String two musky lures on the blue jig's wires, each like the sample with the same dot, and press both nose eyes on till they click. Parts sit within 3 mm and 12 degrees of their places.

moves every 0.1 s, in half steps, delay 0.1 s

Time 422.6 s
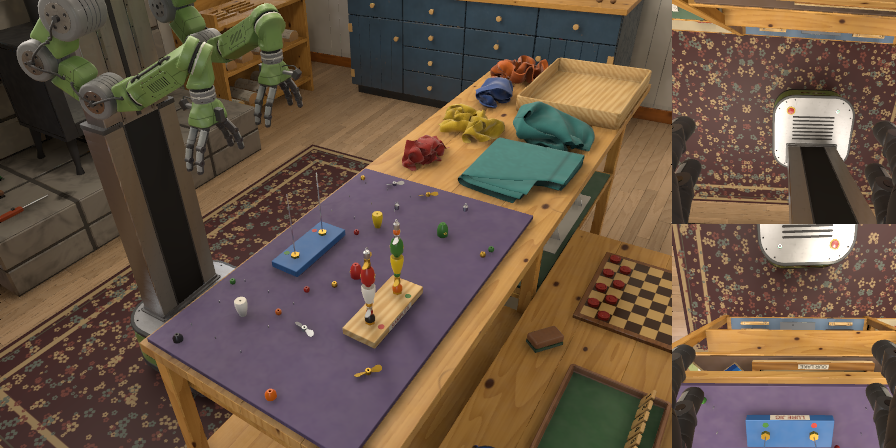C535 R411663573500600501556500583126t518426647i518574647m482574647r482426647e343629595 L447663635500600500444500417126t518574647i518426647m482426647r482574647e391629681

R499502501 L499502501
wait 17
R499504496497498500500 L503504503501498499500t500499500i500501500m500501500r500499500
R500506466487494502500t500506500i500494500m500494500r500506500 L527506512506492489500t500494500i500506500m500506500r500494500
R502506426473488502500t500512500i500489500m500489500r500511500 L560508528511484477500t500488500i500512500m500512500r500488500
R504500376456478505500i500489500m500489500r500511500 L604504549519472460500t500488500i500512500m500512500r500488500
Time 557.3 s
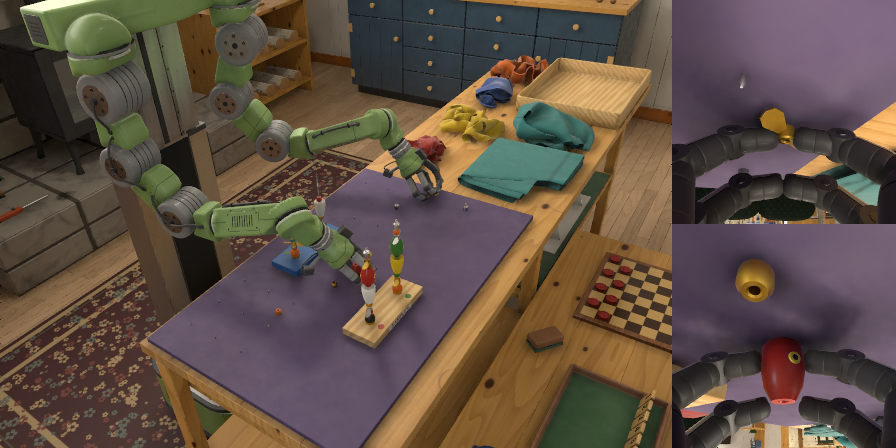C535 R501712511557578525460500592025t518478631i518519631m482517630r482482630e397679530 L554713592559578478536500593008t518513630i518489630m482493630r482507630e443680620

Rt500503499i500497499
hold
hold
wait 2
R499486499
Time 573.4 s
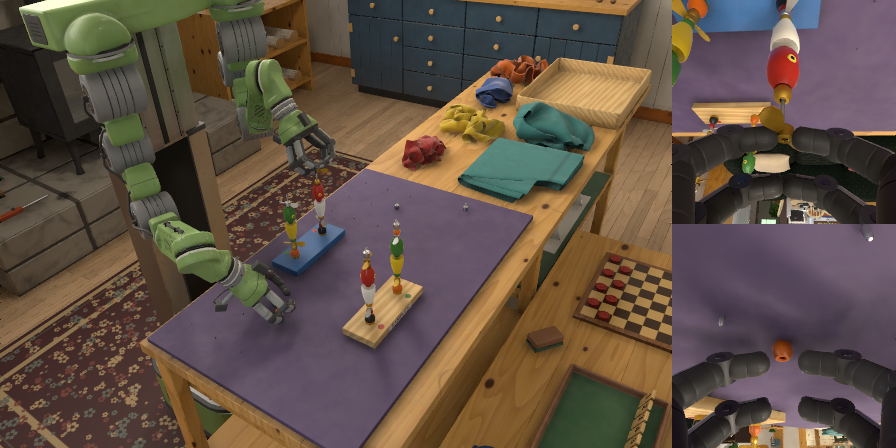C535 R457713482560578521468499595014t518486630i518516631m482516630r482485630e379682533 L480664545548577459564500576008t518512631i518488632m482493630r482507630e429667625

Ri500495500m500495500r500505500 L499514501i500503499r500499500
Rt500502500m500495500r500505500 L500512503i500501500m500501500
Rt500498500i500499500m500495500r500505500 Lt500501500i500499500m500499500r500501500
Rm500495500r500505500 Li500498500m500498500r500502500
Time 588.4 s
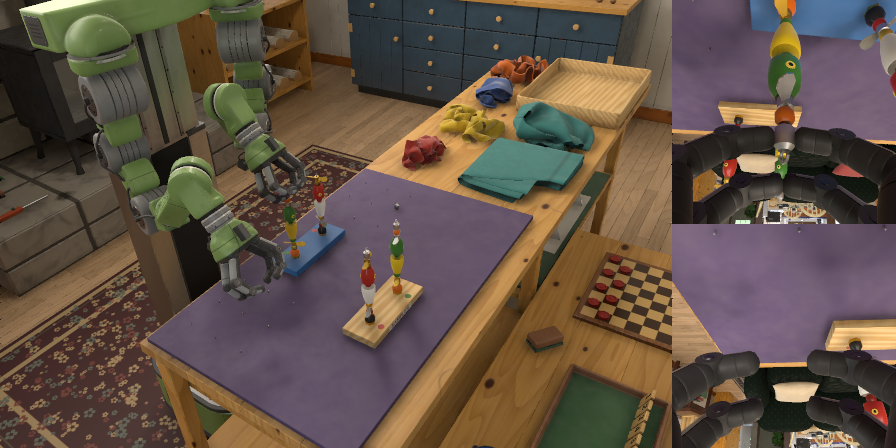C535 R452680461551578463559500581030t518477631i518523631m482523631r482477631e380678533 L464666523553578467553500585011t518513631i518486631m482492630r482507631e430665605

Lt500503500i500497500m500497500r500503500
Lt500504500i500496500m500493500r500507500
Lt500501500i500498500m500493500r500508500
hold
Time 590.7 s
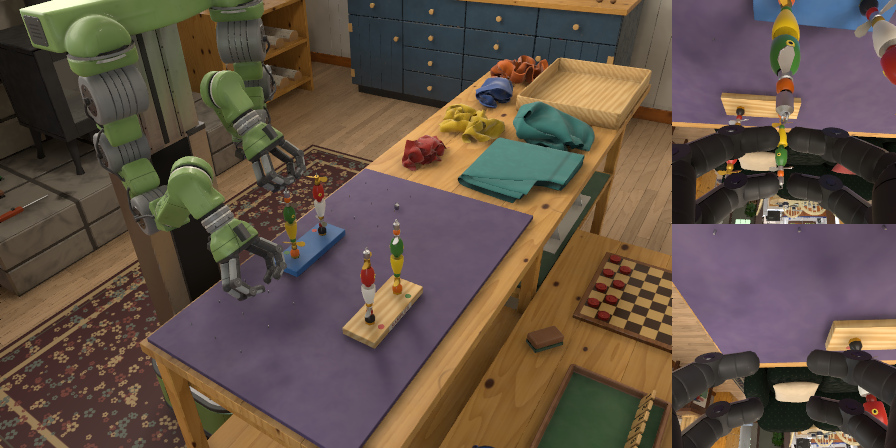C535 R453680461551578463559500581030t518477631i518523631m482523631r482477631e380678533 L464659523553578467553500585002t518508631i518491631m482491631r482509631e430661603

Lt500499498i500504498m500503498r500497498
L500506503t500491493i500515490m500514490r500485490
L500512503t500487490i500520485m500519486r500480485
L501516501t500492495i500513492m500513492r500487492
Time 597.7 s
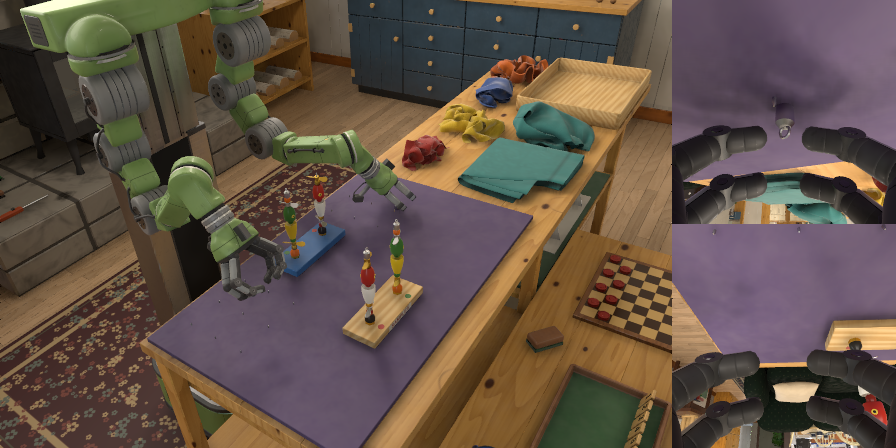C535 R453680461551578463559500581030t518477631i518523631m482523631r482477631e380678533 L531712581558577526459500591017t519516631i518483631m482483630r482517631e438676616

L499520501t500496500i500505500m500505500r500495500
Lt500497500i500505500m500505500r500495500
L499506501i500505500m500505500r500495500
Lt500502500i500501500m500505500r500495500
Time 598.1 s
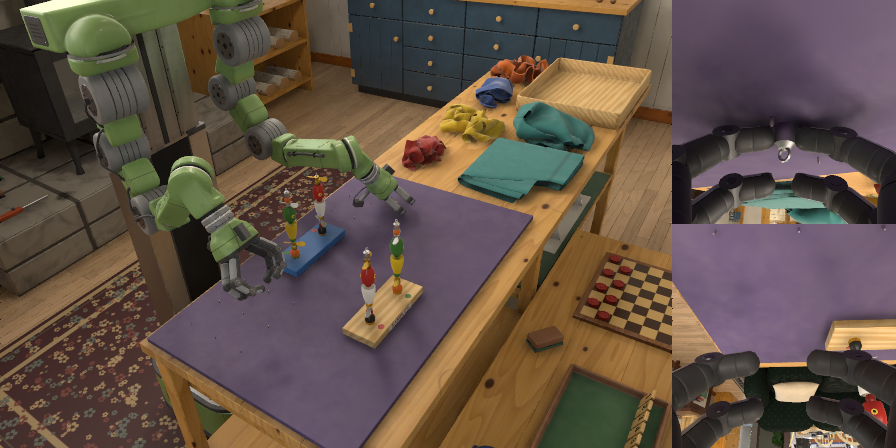C535 R452680462551578463559500581030t518477631i518523631m482523631r482477631e380678533 L531713581558577526460500591011t519514631i518487631m482489630r482511631e438677616

Li500499500m500505500r500495500
Lm500505500r500495500
Lm500505500r500495499
Lt500499500i500502499m500501499r500498498
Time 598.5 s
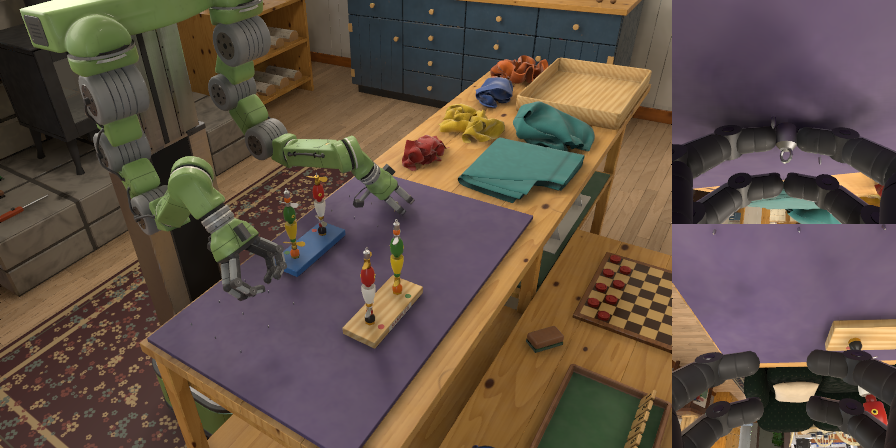C535 R453680461551578463559500581030t518477631i518523631m482523631r482477631e380678533 L531713581558578526460500591012t519515630i518487630m482493631r482507631e438677616

hold
Lt500498500i500503499m500501498r500498498
L499502501i500503500
L499488501
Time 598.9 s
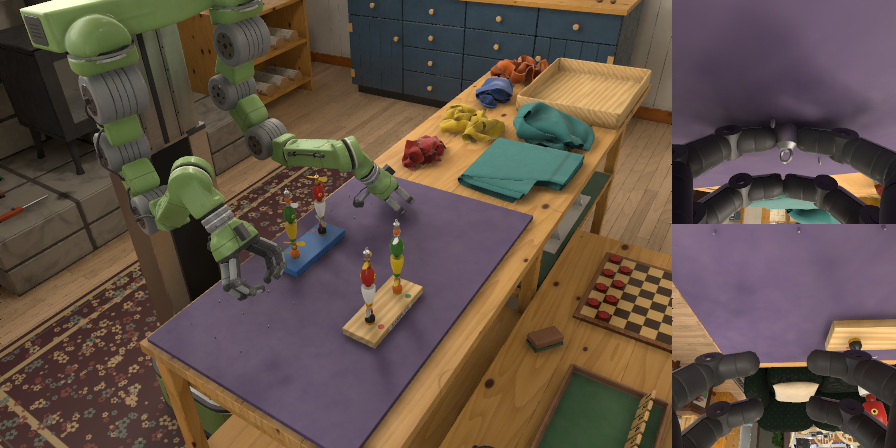C535 R453680462551578463559500581030t518477631i518523631m482523631r482477631e380678533 L531713581558578526460500591010t519514630i518488630m482493630r482507630e438677616

L497472500
L491464498500506500500
L483460495500512500500
L468448487500524500500
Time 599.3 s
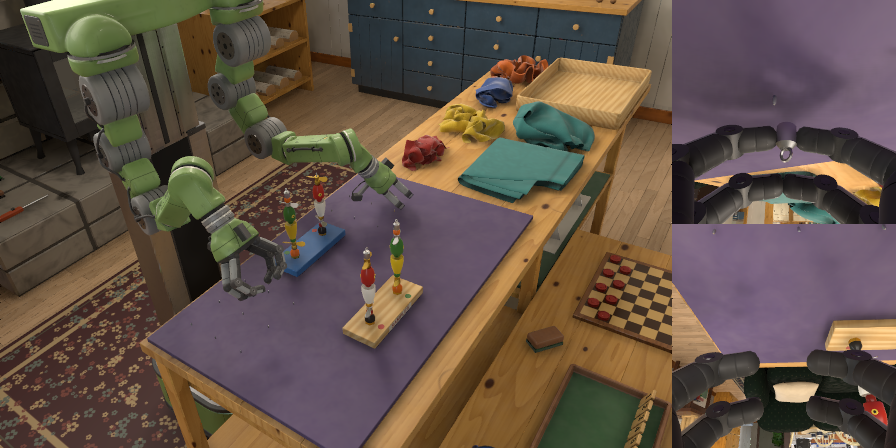C535 R453680461551578463559500581030t518477631i518523631m482523631r482477631e380678533 L528705580559578522465500594010t519514630i518488631m482493630r482507630e437675617

L452430478500534500500
L441416470500544500500
L433408463500550500500
L429406456500552500500
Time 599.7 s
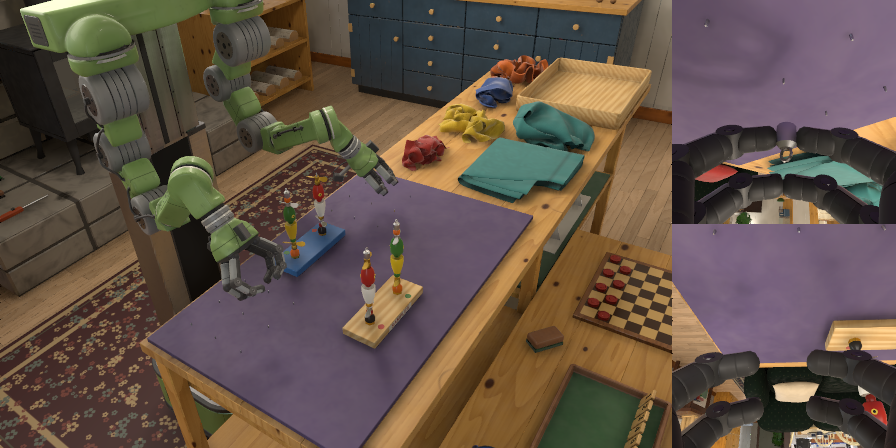C535 R452680462551578463559500581030t518477631i518523631m482523631r482477631e380678533 L516687572563577502497500600010t519514630i518488631m482493630r482507630e430672623

L427408452500552500500
L428410445500554500500
L428414442501552501500
L421424436500550503500
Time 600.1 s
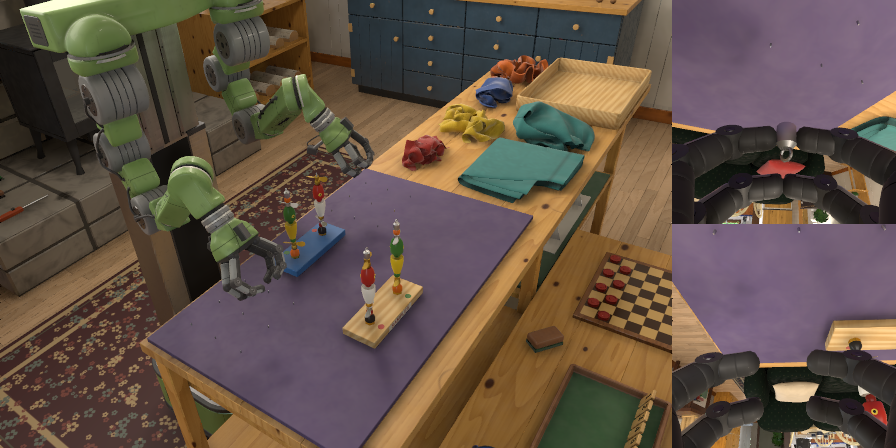C535 R453680461551578463559500581030t518477631i518523631m482523631r482477631e380678533 L502670562561577481530499595010t519514630i518488631m482493630r482507630e429667625

L412438433499548501500
L412456439499544501500
L421470447500538500500
L442484460500528500500
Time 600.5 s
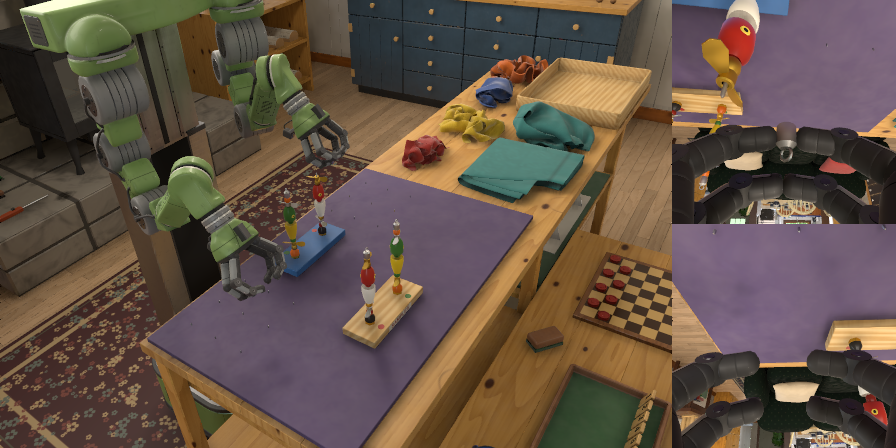C535 R453680461551578463559500581030t518477631i518523631m482523631r482477631e380678533 L483659547551577462560499580010t519514630i518488631m482493630r482506630e430663624

L462498476499518501500
L480512487
L488522495
L496516499500502500500
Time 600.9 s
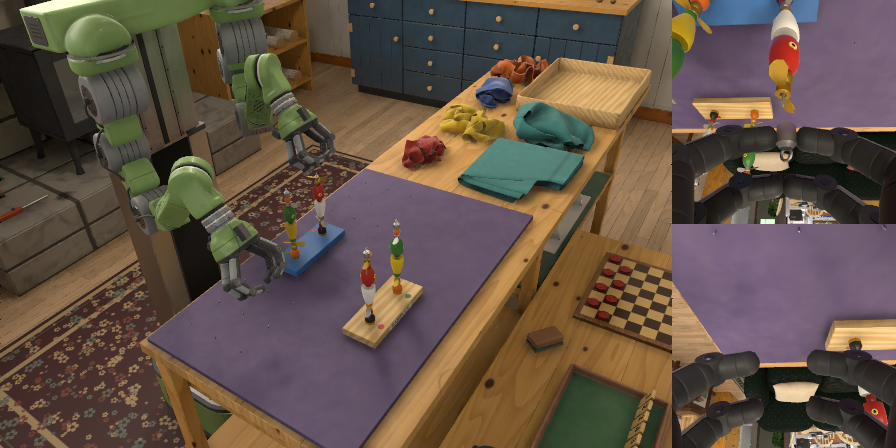C535 R453680461551578463559500581030t518477631i518523631m482523631r482477631e380678533 L480661544549578460564500577010t519514630i518488631m482493630r482507630e430664625

L499508501
hold
hold
L499508501
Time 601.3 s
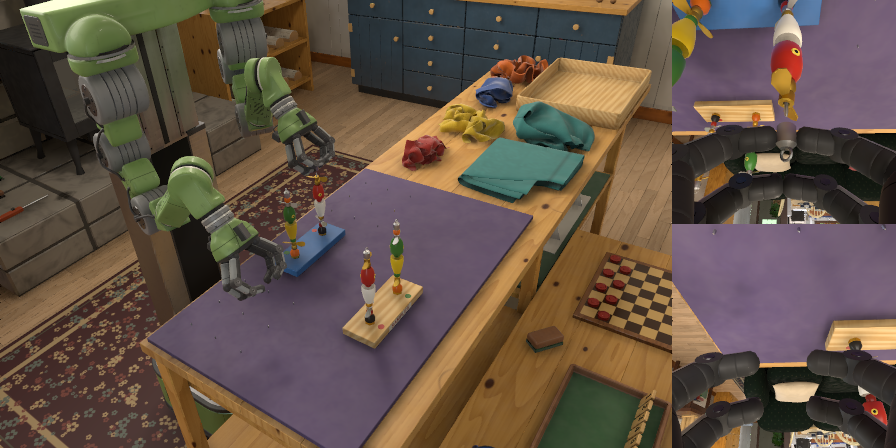C535 R453680461551578463559500581030t518477631i518523631m482523631r482477631e380678533 L479661544548578459565500576010t519514630i518488631m482493630r482507630e429664625

L499514501
L497516500
L499516501
L499516501
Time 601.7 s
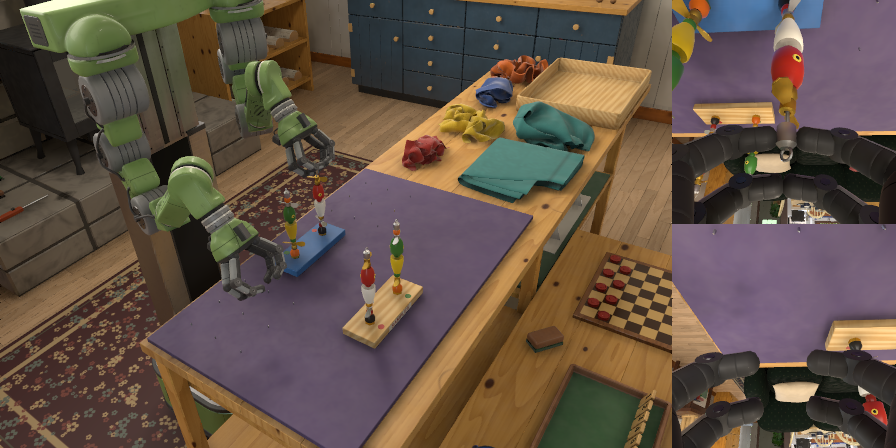C535 R453680461551578463559500581030t518477631i518523631m482523631r482477631e380678533 L479664544548578459565500576010t519514630i518488631m482493630r482507630e429665626

L499514501i500502499m500501500r500499500
L499510501t500499500i500501500
Lt500501500i500499500m500499500r500501500
Lt500502500i500498500r500501500
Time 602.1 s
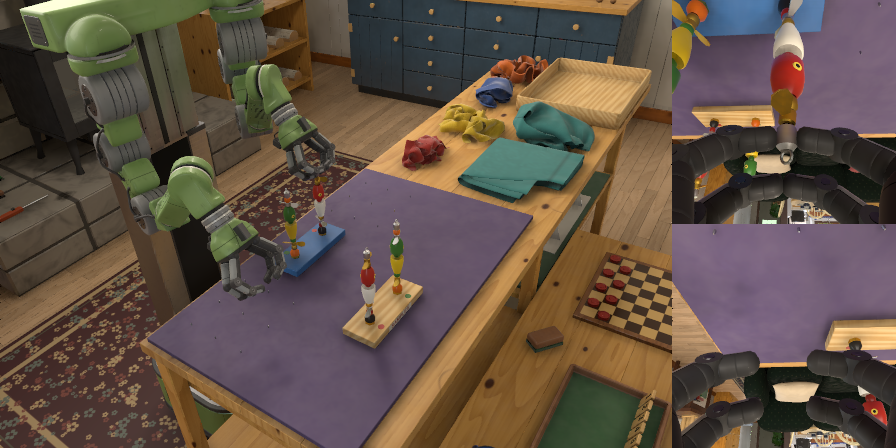C535 R453680461551578463559500581030t518477631i518523631m482523631r482477631e380678533 L479666544548578459565500576011t519515630i518488631m482492630r482507630e429666627

Lt500503500i500497500m500498500r500502500
Lt500503500i500497500m500497500r500503500
Lt500503500i500497500m500493500r500507500
Lt499500500m500493500r500508500
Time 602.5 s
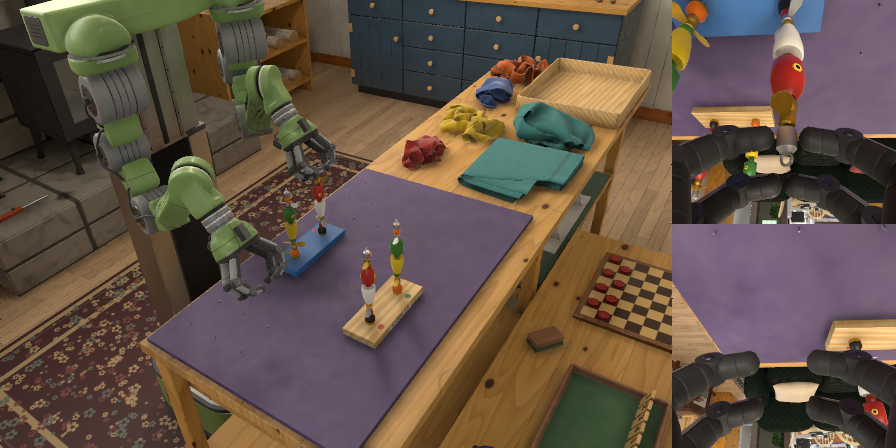C535 R453680461551578463559500581030t518477631i518523631m482523631r482477631e380678533 L479666544548578459565500576017t519518630i518485631m482490630r482510630e429666627

Lt500499500
Lm500497501
L499500501
L499488501
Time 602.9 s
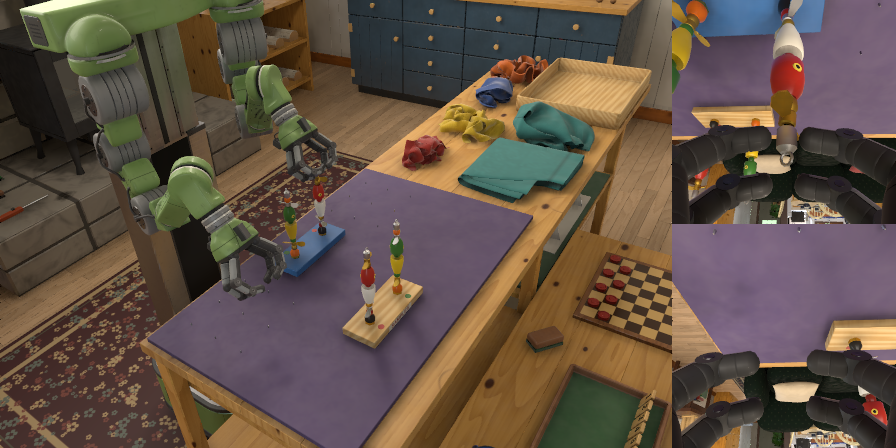C535 R453680461551578463559500581030t518477631i518523631m482523631r482477631e380678533 L479666544548578459565500576017t519517630i518484631m482484631r482516630e429666627

L499476501
L499468504
L500470506
L499482504
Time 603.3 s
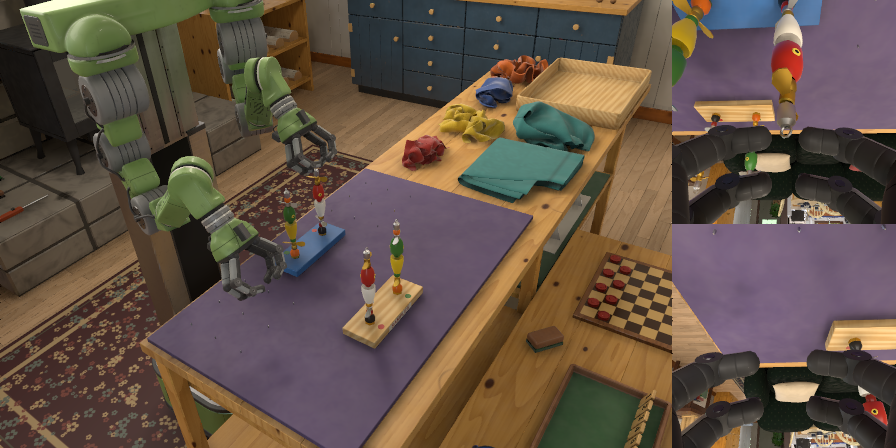C535 R453680461551578463559500581030t518477631i518523631m482523631r482477631e380678533 L479660545548578459565500576017t519517630i518484631m482484631r482516630e430663625

hold
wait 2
Lt500494500i500505500m500505500r500495500
hold
Li500505500m500505500
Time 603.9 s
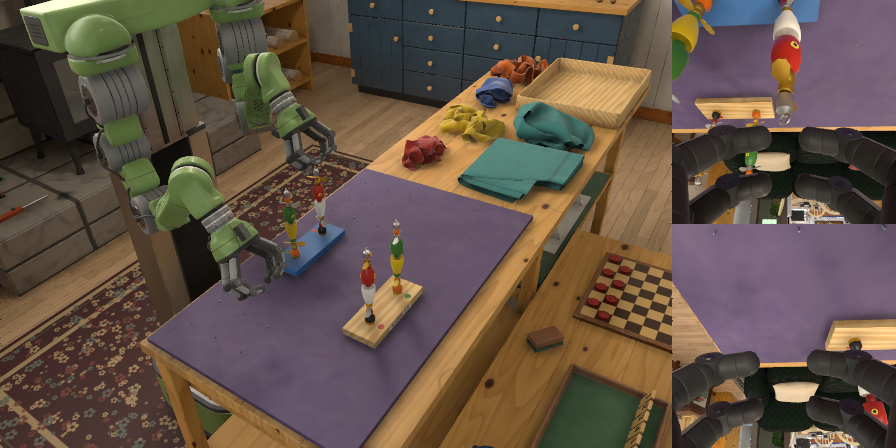C535 R453680461551578463559500581030t518477631i518523631m482523631r482477631e380678533 L479659545548578459565500576013t519514631i518485631m482486631r482515630e430663624

Lt500497500i500505500m500505500r500495500
Lt500497500i500505500m500505500r500495500
Lt500497500i500505500m500505500r500495500
Lt500496500i500505500m500505500r500495500
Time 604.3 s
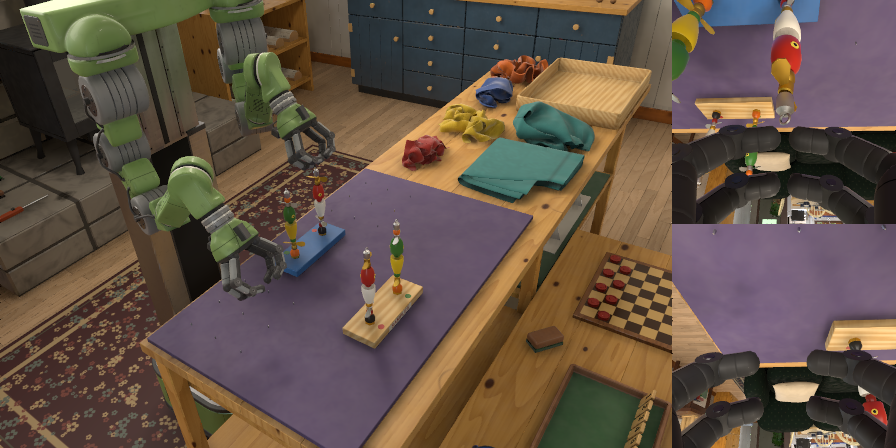C535 R453680461551578463559500581030t518477631i518523631m482523631r482477631e380678533 L479659545548578459565500576002t519509631i518491631m482492631r482509630e430663624

Lt500496500i500504500r500496500
L499504501t500496500
L500512500t500498498i500505497m500505497r500496497
L501516501t500498498m500506497r500495497
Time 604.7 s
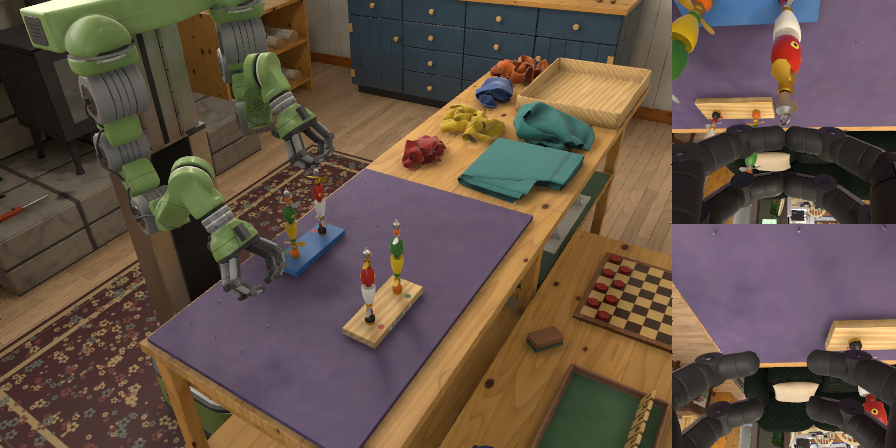C535 R453680461551578463559500581030t518477631i518523631m482523631r482477631e380678533 L479659544548577459565500576000t519506631i518494632m482494632r482507631e430663624

L501520501i500505498
L503524500
L504528501
L506528503t500490494i500516492m500517488r500483489
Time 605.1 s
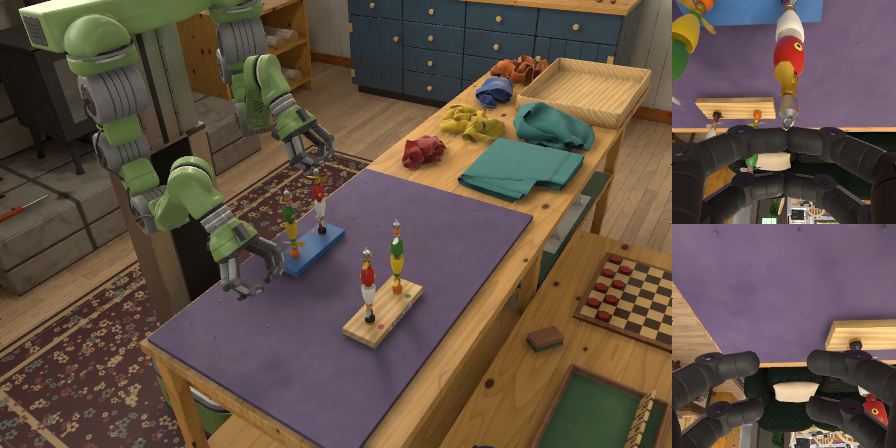C535 R452680461551578463559500581030t518477631i518523631m482523631r482477631e380678533 L479660544548577459565501576000t519507630i518495628m482494631r482506631e430664625

Lt500482487i500526481m500528476r500473477
Lt500477482i500532473m500533467r500468469
Lt500478482m500532468
L503526503i500532473
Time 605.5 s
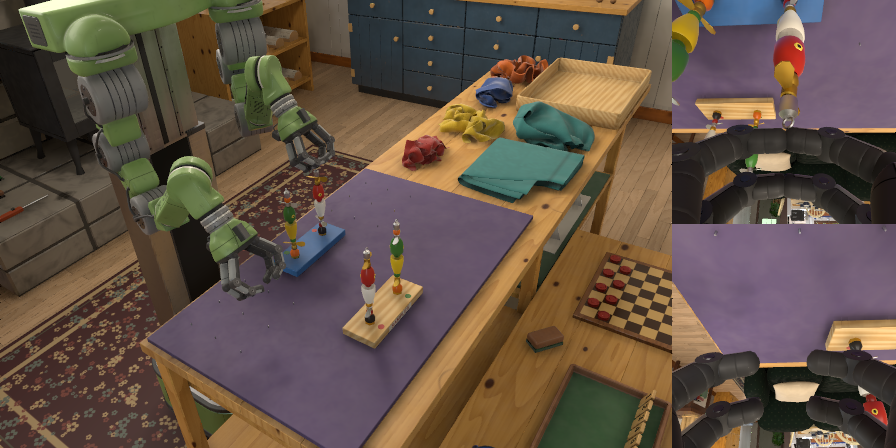C535 R452680462551578463559500581030t518477631i518523631m482523631r482477631e380678533 L480660544548577459565501576000t519506629i518495628m482496630r482506630e430663624

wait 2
L502520504t499481485i500529477m500529473r500471474
L500514506t500492493i500515490m500515487r500485487
L499508507t500506500i500495500m500495498r500504498
L497502506t500512502i500488502m500487500r500512500
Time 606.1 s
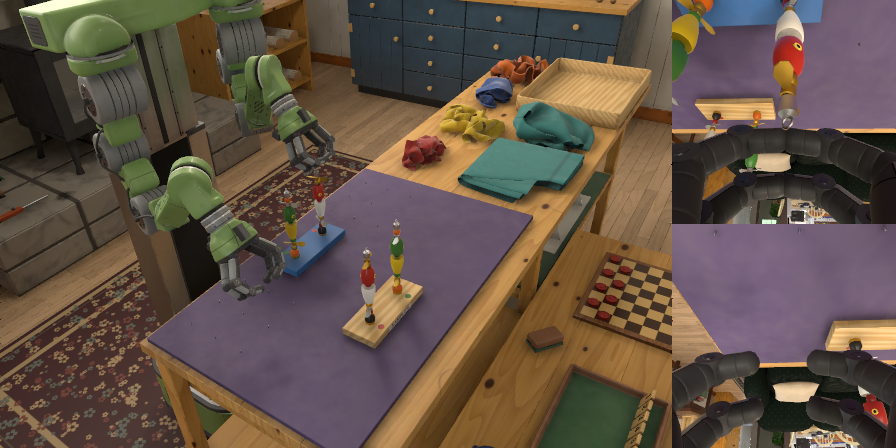C535 R452680461551578463559500581030t518477631i518523631m482523631r482477631e380678533 L480660544548578459565500576000t519507628i518495628m482495629r482506629e430663624

L496500507i500485503
Li500486504r500509502
Li500494502
L500504500i500499500
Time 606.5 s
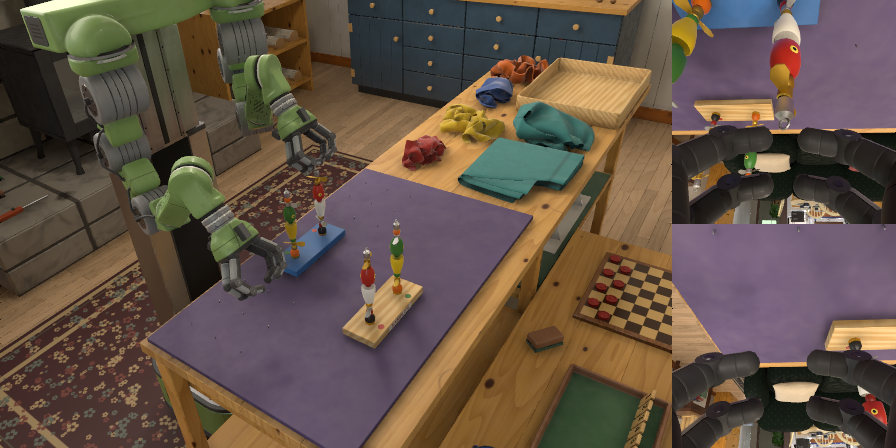C535 R453680462551578463559500581030t518477631i518523631m482523631r482477631e381678533 L479660545548578459565500576020t518517631i518481631m482484630r482516630e429663625

L500512500i500502500
L499522501t500495500i500503499m500503500r500498500
L499528501t500494500i500505500m500505500r500496500
L499528501i500505500r500495500
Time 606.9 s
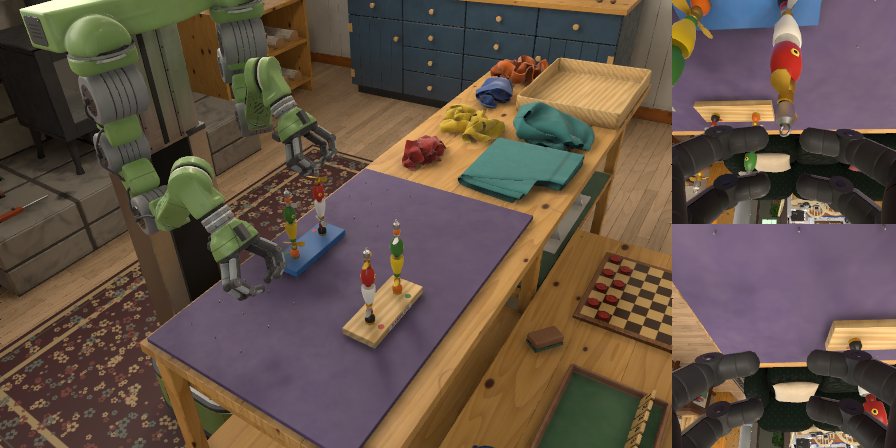C535 R453680461551578463559500581030t518477631i518523631m482523631r482477631e380678533 L479663545548578459565500576017t518515631i518483631m482484630r482516630e429665626

L500518503t500497500i500505500m500505500r500495500
Lt500502500i500505500m500505500r500495500
Li500501500m500505500r500495500
Lm500505500r500495500
